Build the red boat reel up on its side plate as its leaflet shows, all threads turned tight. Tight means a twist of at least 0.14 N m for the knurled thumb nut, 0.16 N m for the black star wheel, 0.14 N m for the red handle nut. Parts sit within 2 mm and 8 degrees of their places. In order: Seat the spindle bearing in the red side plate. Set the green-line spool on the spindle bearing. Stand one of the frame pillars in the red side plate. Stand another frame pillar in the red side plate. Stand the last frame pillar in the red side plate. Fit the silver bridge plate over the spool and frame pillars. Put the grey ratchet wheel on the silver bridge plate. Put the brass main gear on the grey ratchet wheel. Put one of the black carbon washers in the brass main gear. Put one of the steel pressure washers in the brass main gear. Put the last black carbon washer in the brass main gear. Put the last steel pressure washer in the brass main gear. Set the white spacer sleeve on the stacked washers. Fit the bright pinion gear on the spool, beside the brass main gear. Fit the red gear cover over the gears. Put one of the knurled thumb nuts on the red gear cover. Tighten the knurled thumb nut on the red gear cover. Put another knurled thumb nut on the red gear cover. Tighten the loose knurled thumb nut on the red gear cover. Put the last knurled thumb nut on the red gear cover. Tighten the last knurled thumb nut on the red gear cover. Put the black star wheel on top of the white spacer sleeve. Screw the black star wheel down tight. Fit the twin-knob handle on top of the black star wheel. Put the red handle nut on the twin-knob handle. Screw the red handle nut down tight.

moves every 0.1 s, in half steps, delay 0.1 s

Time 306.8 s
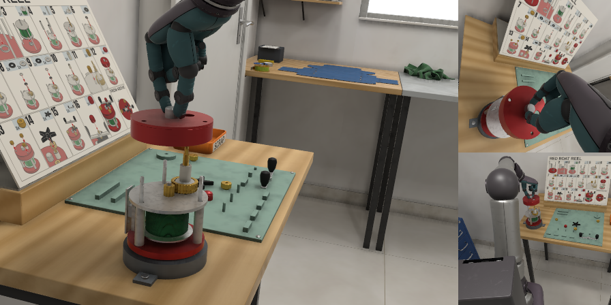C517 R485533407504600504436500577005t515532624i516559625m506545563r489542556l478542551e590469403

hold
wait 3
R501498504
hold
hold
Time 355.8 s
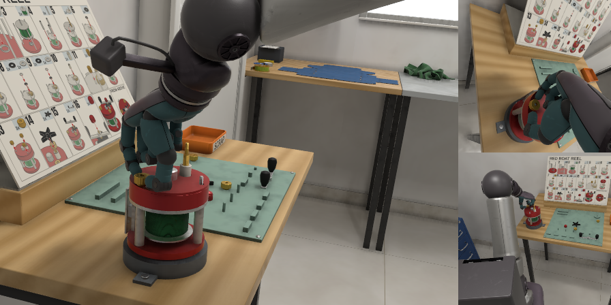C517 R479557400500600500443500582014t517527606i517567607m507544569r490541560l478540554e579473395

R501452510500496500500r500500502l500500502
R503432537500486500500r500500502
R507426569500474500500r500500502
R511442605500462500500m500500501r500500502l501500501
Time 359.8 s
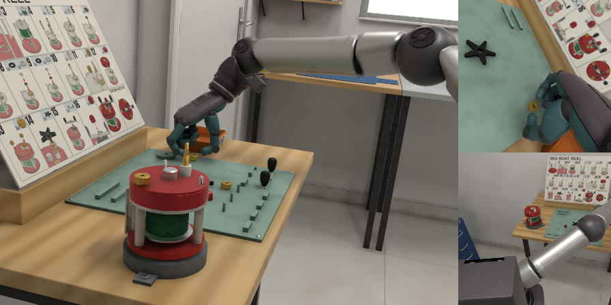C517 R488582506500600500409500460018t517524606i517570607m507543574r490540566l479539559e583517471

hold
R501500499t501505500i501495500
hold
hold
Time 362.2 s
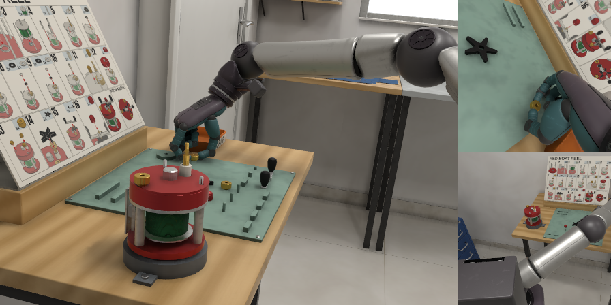C517 R488583506500600500409500460005t518532606i518560608m507543564r490541557l478541552e584517471

R497438426499488499500
R496434397500484500500m500501499r500501499
R495436376500480500500e523434472
R495440361500478500500
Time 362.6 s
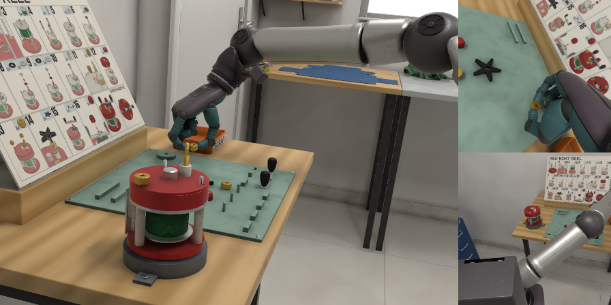C517 R487575498500600500410501455005t518532606i518560608m507545563r490542557l478542551e585510469

R495444356500476500500
R496448351500476500500
R496452349500476500500
R496454349500476500500
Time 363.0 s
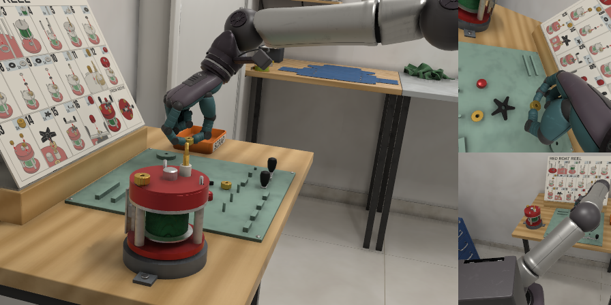C517 R486566476500600501417501445006t518532606i518560608m507545562r490542556l478542551e588500463

R495456347497476500500
R494458349497474500500
R494458349497474500500
R495460350500476500500
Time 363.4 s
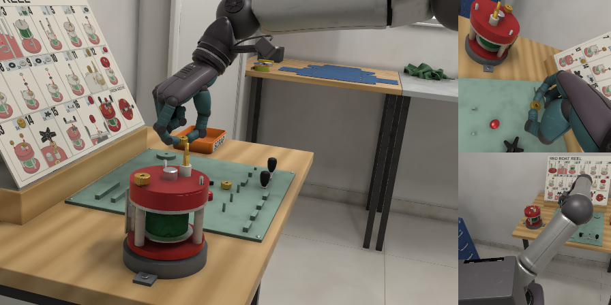C517 R485559453500600500424500435006t518532606i518560608m507545562r490542556l478542551e588493457

R495462350500476500500
R496466360500478500500e482480465
R496474377500480500500
R498484404500484500500
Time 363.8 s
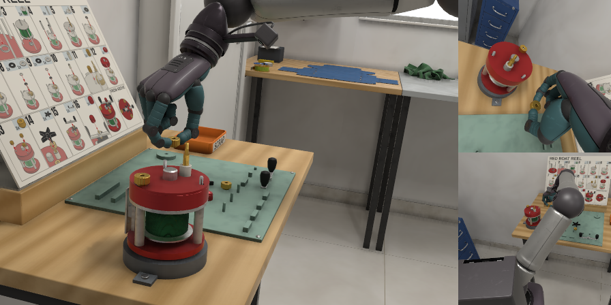C517 R483554430500600500433501425006t518532606i518560608m507545562r490542556l478542551e586488450

R499494431500488500500
R500498458
hold
hold
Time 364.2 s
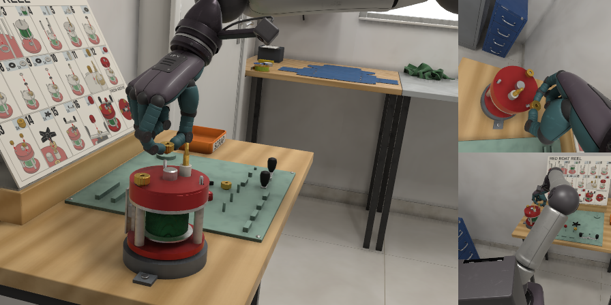C517 R483552418501600501439501421006t518532606i518560608m507545562r490542556l478542551e583487447

hold
hold
hold
R503502500
R503506503
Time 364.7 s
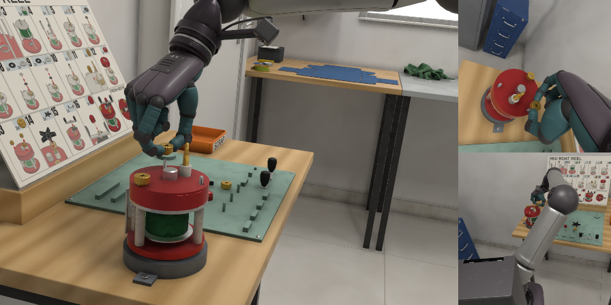C517 R483552416501600500440501420006t518532606i518560608m507545562r490542556l478542551e583487447

R504508504
R503510503
R504510501
R503512500
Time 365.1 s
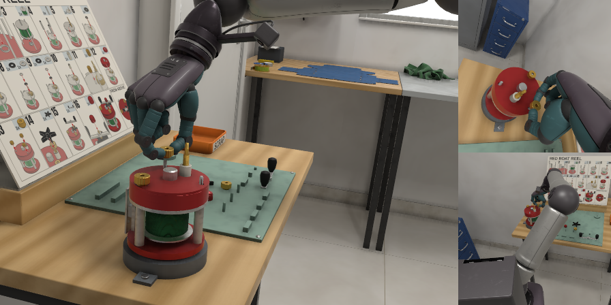C517 R483553417501600500439501420006t518532606i518560608m507545562r490542556l478542551e583487447

R503512500
R500512500
R500510500t500501499i500497499
Rt500499500i500500501
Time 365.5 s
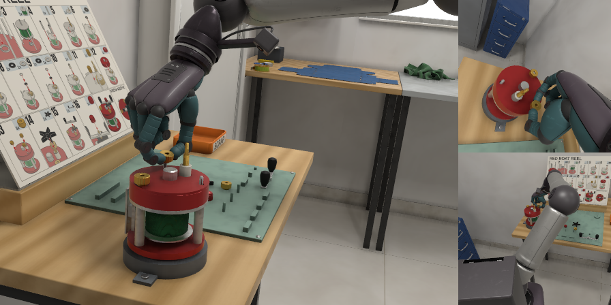C517 R483555417501600500439501420006t518532606i518560608m507545562r490542556l478542551e583487448

R503502500t500498500i500502500
Rt500496500i500504500
Rt500495501i500505499
Rt500497500
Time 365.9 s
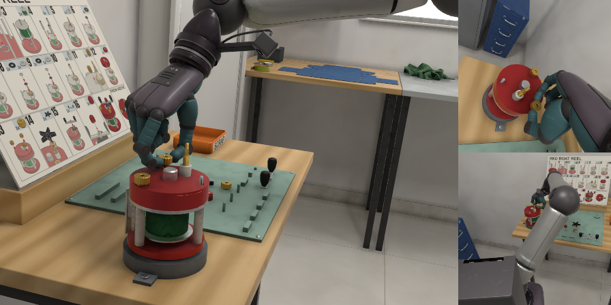C517 R483556417501600500439501420010t518529606i518563608m507545562r490542556l478542551e583488448

Rm500499504r500500503l500499501
Ri499501500m500498507r500499504l501497503
Rm500499508r500497505l501498505
Rm500499507r500499506l500499503
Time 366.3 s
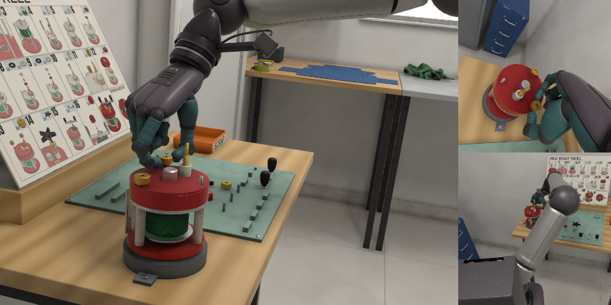C517 R483556417501600500439501420013t518527606i518566608m507544567r490541559l478540553e583488448

Rm500500505l500500502
Rr500501503l500500502
Rr500500502
hold
Rm499500501l500500502
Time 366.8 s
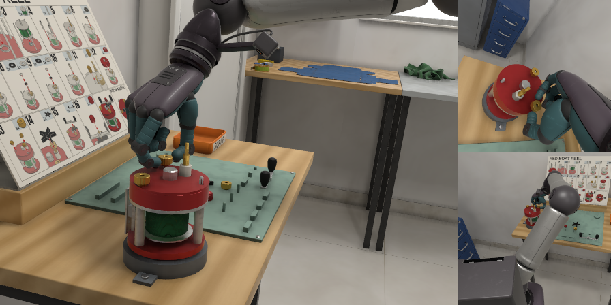C517 R483556417501600500439501420013t518527606i517566608m507543573r490540565l478539557e583488448

R499498504t500501500i500499500
R494500514499500501500
R486500514l501500501
R475500506
R477500489
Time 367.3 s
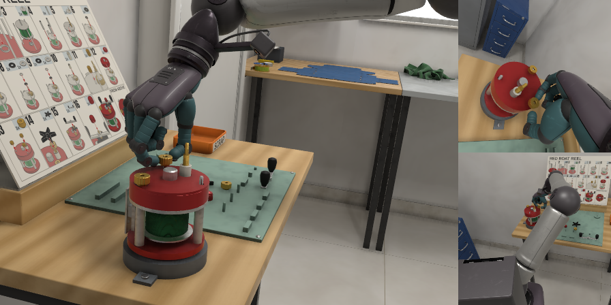C517 R481556419500600500440500420012t518528606i517566608m506543574r490540566l479539559e582489449

R492500469
R516498462
R537498469
R548498480
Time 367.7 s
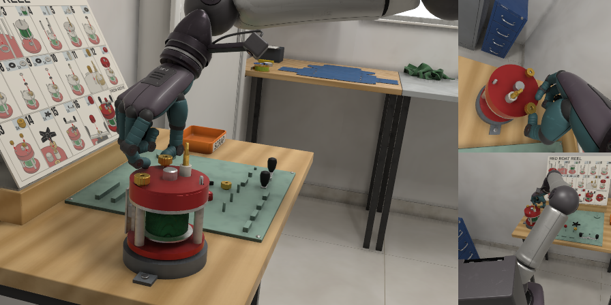C517 R480556416500600500439500421013t515526607i517566608m506543574r490540566l479539559e580489448

R548498497t504503499
R531498520
R510498541
R489500542t499500500
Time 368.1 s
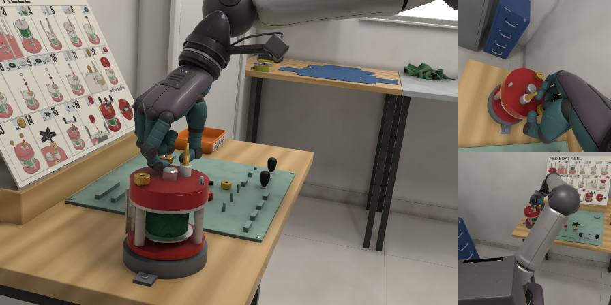C517 R486556416500600500440500420011t518529606i517566608m506543574r490540566l479539559e586486448

R467500532t499500500
R458500517
R458500500i500496499
R473498476i500496499
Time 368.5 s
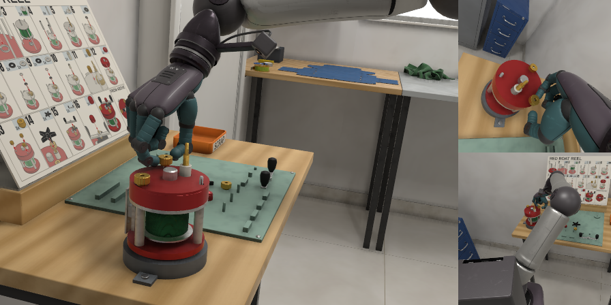C517 R482556420500600500440500420012t517529606i517567608m506543574r490540566l479539559e583489449

R493498459i500499500
R516498456
R537498466
R548498480
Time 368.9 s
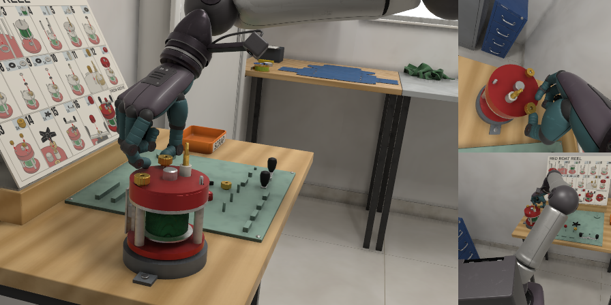C517 R480556416500600500439500421012t514527607i517566608m506543574r490540566l479539559e580489447

R550498496t505502499
R532498519
R510500541
R487500544
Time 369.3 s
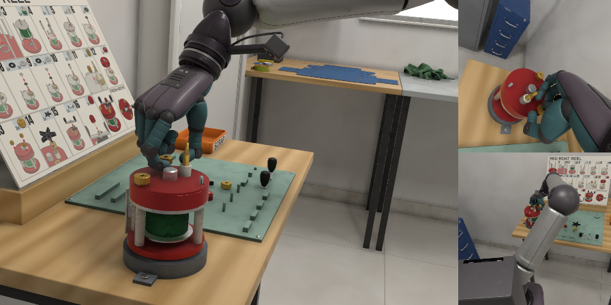C517 R486556416500600500440500420011t518529606i517566608m506543574r490540566l479539559e586486447

R466500534t499500500
R456500518
R458500500i500496498
R473500476i501496498
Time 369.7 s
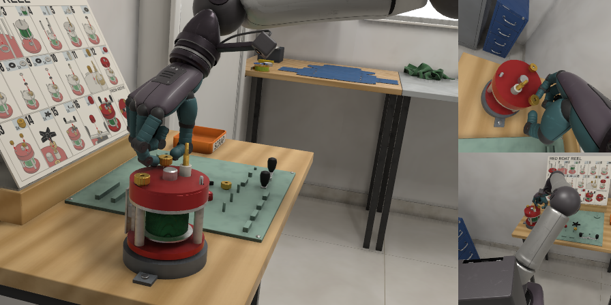C517 R481556420500600500440500420012t517529606i517567609m506543574r490540566l479539559e583489449

R495498458i500499499
R517498455
R537498466e528480497
R547498479
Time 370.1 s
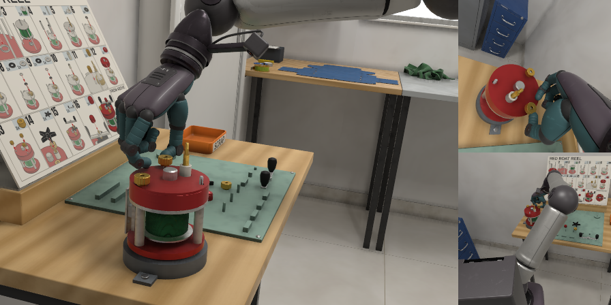C517 R480556416500600500439500421012t514527607i517566607m506543574r490540566l479539559e580489447

R548498497t505501499
R532498519t504502499
R510500541t501501500
R487500544
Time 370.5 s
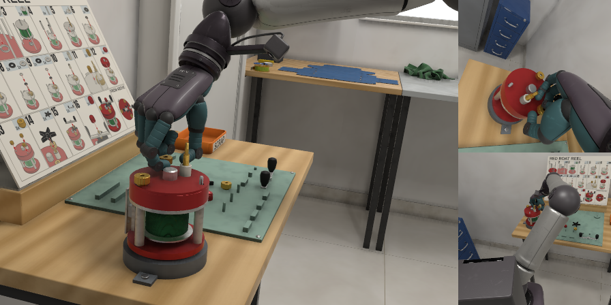C517 R486556416500600500440500420011t518528606i517566607m506543574r490540566l479539559e586486448

R467500532t499500500
R456500518i500499500
R458500500i500496500
R472498477
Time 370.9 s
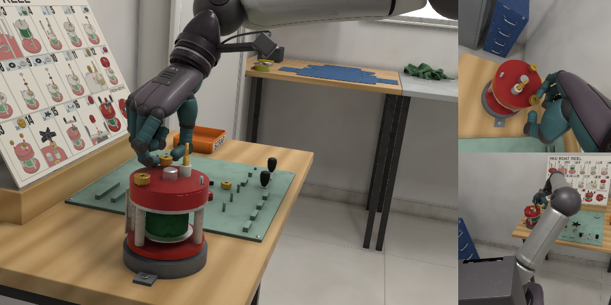C517 R482556420500600500440500420012t518529606i517567608m506543574r490540566l479539559e583489449

R495498458
R517498455
R537498466
R547498482
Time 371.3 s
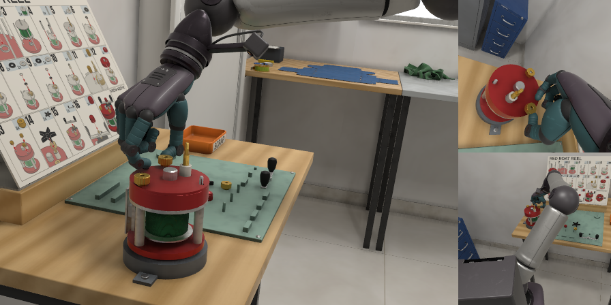C517 R480556416500600500439500421013t514526607i517566608m506543574r490540566l479539559e580489448

R548498497t504503499i500500499
R531498520t503503499
R511500540
R489500542t500499500
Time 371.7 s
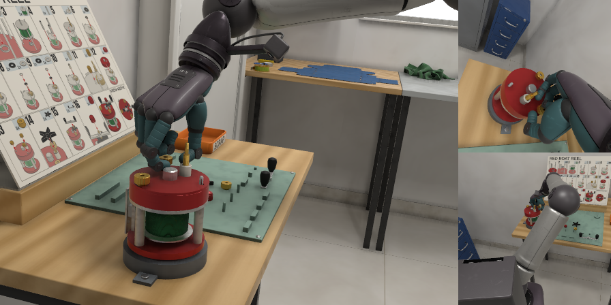C517 R486556416500600500440500420011t518529606i517566607m506543574r490540566l479539559e586486448

R467500532t499500500
R456498518i500499500
R456500501i500496500
R472498477
